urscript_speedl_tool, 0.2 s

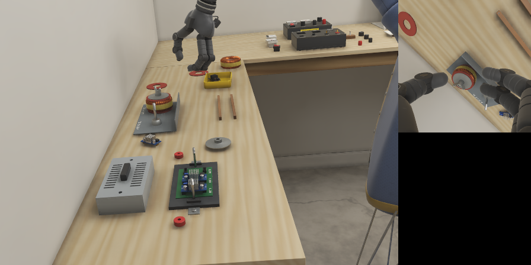R -72 351 1362, -40 91 8, 59 33 -74, 54, tips 0 -39 163, 15 37 165, -15 38 165. Camera 494, -4 40 92, 100 9 0

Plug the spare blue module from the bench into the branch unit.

speedl(in_tool([-0.233, 0.131, 0.020, -0.17, 0.05, -0.21]), a=5)
rq_move(164)
set_thumb([0.000, 0.000, 0.000])
set_index([0.000, 0.000, 0.000])
set_middle([0.000, 0.000, 0.000])
